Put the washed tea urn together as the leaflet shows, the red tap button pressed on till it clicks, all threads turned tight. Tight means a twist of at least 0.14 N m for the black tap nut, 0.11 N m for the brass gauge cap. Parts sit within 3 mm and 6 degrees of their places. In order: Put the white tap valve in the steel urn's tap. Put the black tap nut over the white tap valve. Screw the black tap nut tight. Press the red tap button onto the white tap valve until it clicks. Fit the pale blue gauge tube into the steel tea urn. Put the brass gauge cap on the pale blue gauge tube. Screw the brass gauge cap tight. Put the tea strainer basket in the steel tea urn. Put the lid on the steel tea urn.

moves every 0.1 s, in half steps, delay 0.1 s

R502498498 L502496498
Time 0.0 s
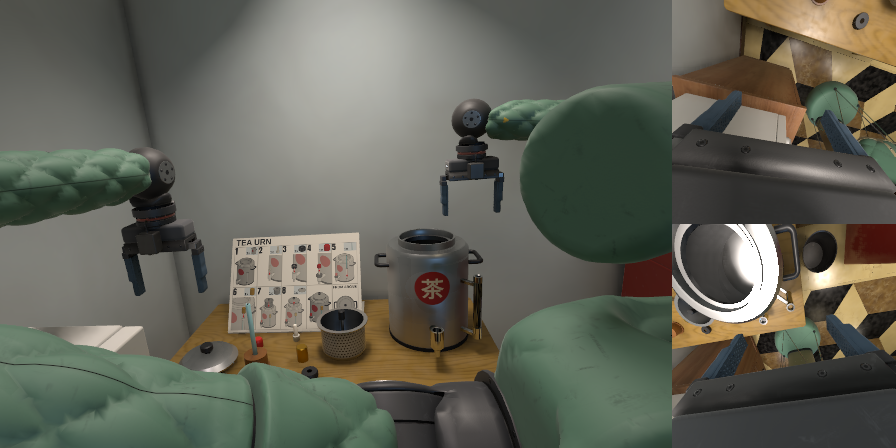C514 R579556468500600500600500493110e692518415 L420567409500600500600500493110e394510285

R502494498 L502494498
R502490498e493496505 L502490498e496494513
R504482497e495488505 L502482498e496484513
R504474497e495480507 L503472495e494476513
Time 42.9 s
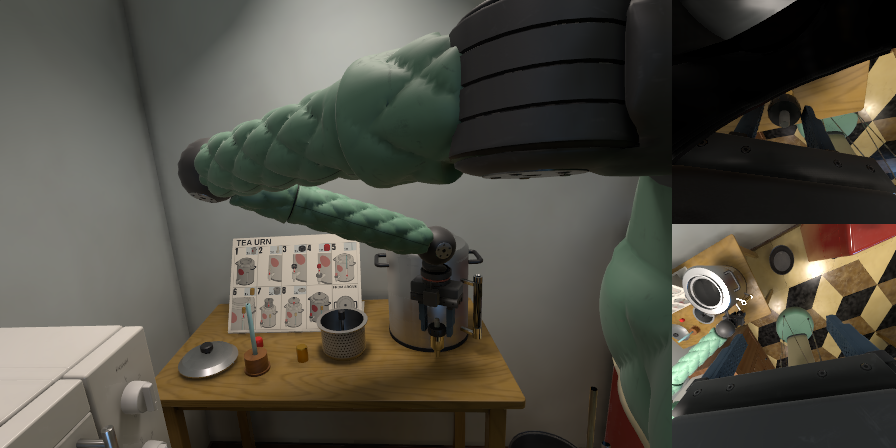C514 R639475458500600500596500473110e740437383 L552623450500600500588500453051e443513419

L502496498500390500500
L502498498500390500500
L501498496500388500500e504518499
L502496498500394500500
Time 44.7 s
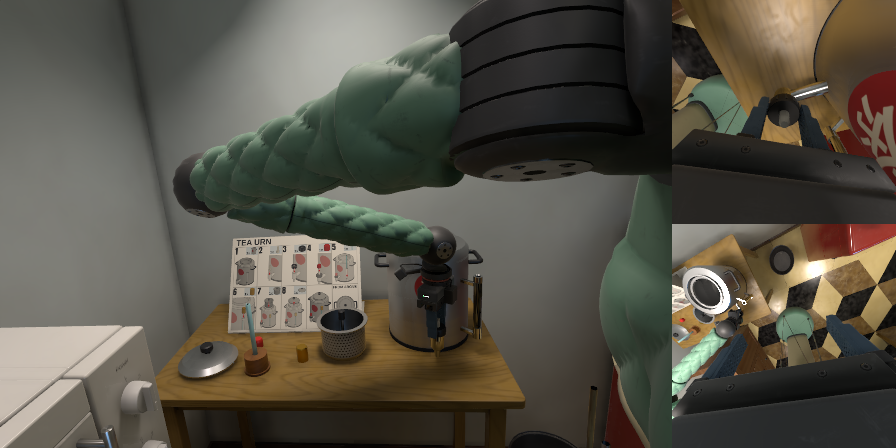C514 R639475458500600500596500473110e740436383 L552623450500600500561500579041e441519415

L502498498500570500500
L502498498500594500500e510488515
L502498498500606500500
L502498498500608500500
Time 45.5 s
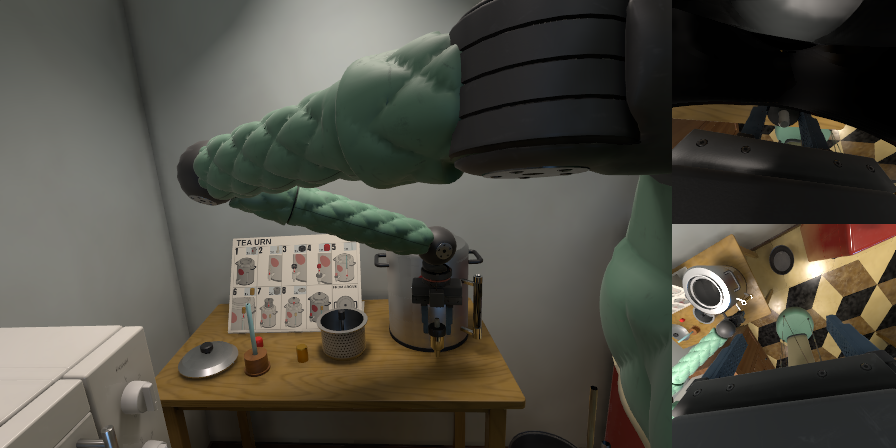C514 R639475458500600500596500473110e740436383 L552623450500600500594500466041e443513418

L500498498500608502500
L500498498500612502500
L500498498500608500500e515486516
L498498498500610502500
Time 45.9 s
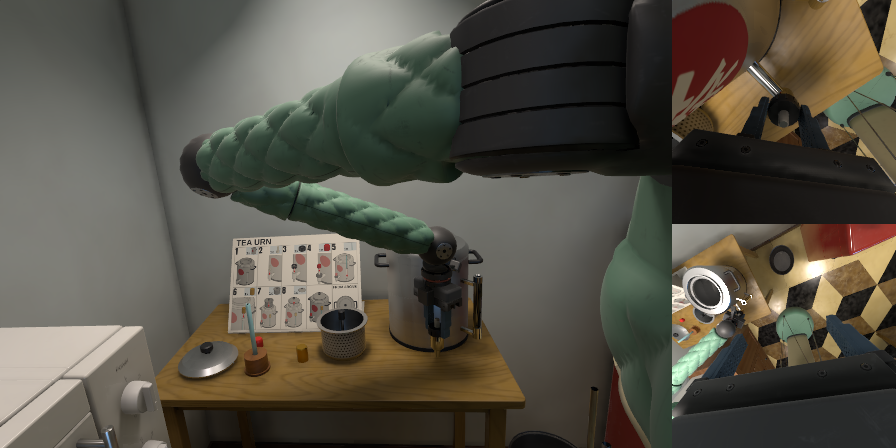C514 R639475458500600500596500473110e740437383 L553623450500600500540500408041e444511420

L498498498500612502500
L498498500500610502500e515482518
L498498500500598502500
L498498500500578502500
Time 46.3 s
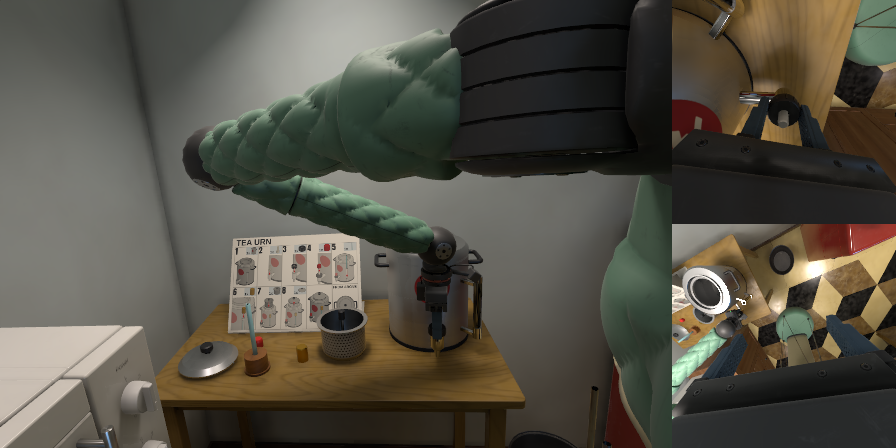C514 R639475458500600500596500473110e740436383 L553623450501600500462500408041e445507422

L498498500500548502500
L498498500502522502500
hold
hold
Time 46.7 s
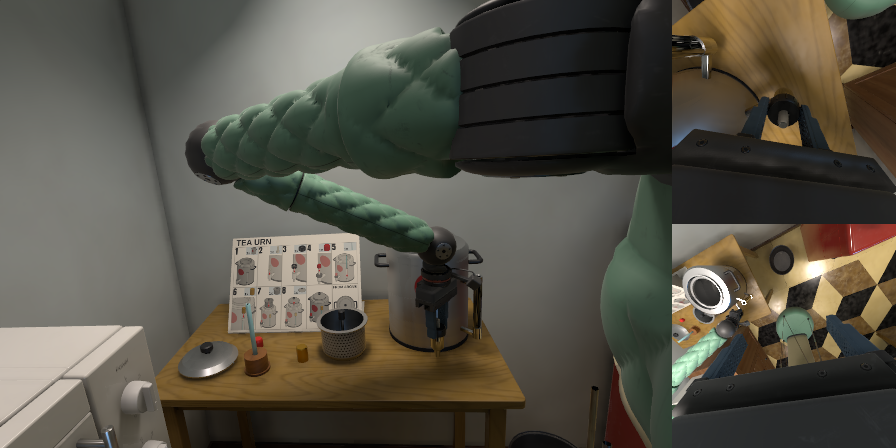C514 R639475458500600500596500473110e740436383 L553623450500600500429500430041e446505423

L502496498500500500500
hold
hold
hold
L500498500500498500510
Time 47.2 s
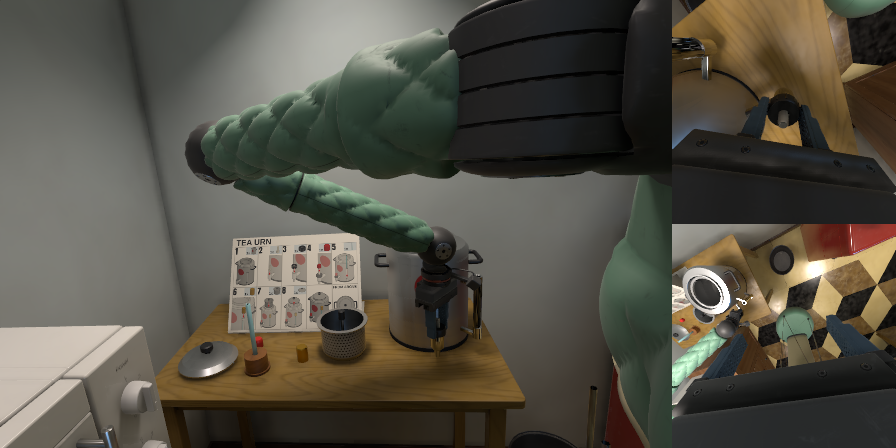C514 R639475458500600500596500473110e740436383 L553623450500600500428500430041e446505423

L498498500500492502500
L498498500502470502500
L500498500500444500500
L502498498500418500500e502514502
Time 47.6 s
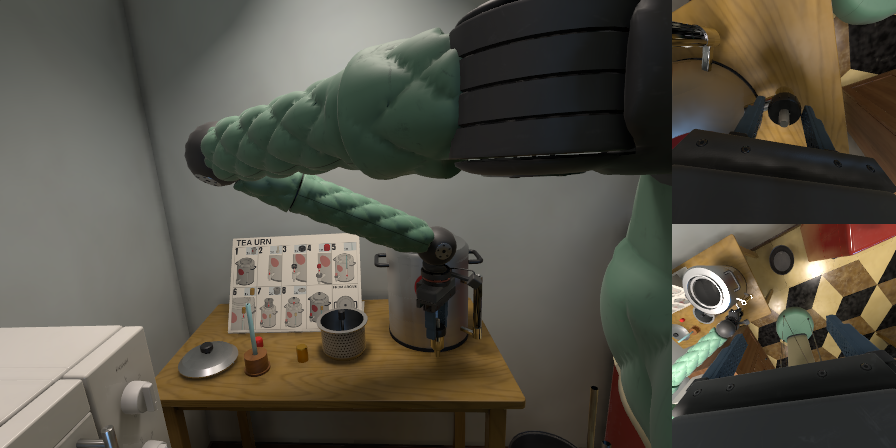C514 R639475458500600500596500473110e740436383 L552623450500600500439500420051e446506422

L502496498500400500500
L502496498500392500500
L501498496500392500500e500518498
L501498496500392500500
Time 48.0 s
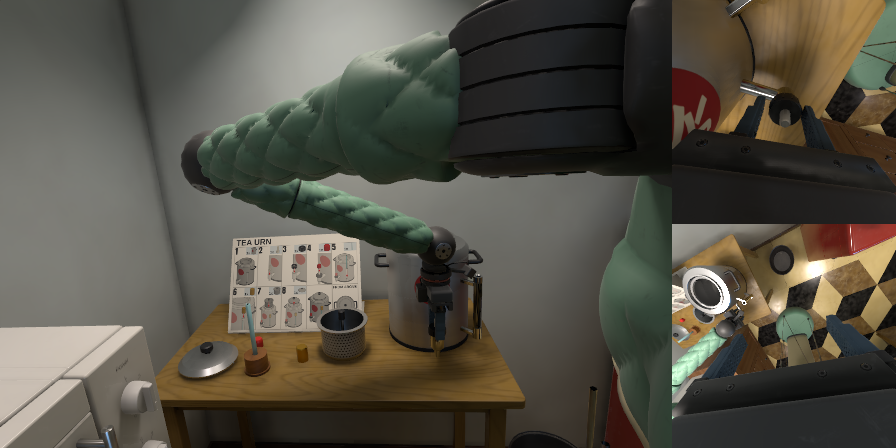C514 R639475458500600500596500473110e740437383 L552623450500600500507500400051e444509421

L502496498500390500500
L500496498500392500500e502518498
L500498498500390500500
L502498498500392500500e504514501
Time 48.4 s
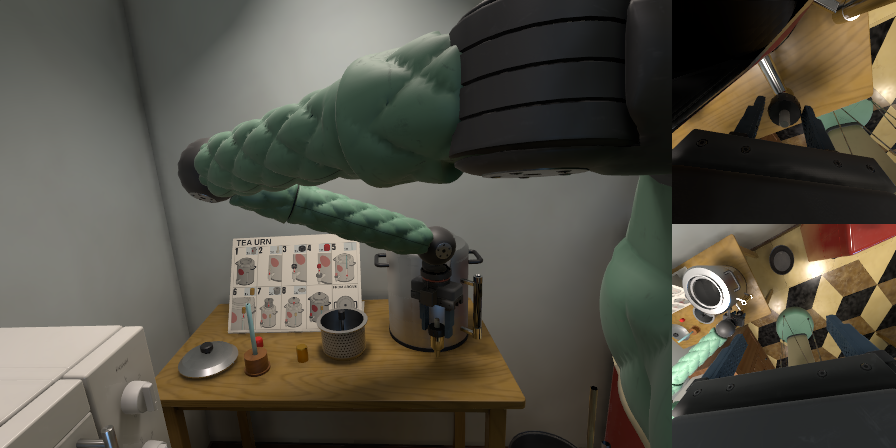C514 R639475458500600500596500473110e740436383 L552623450500600500578500437051e443513419

L502498498500392500500
L502496498502390502500
L502498498500390502500e504518501
L502496498500392500500
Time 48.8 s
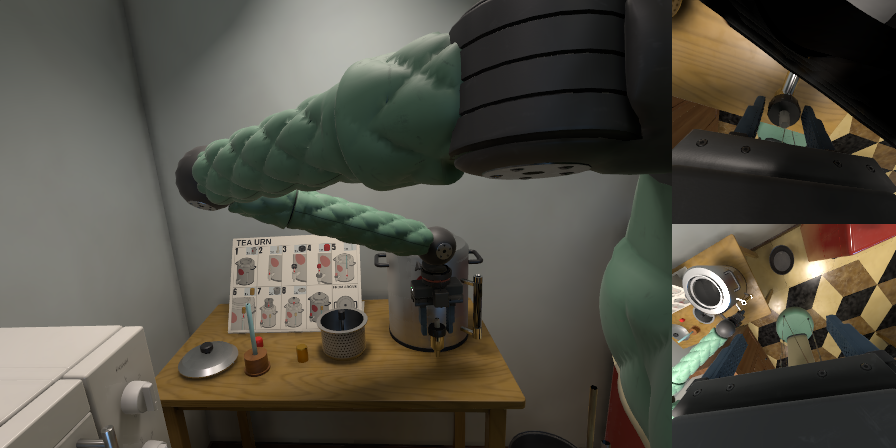C514 R639475458500600500596500473110e740436383 L552623450500600500599500512051e442516417

L502496498502396500500
L501498496502412500500e502514500
L501498496500438500500
L502496498500464500500
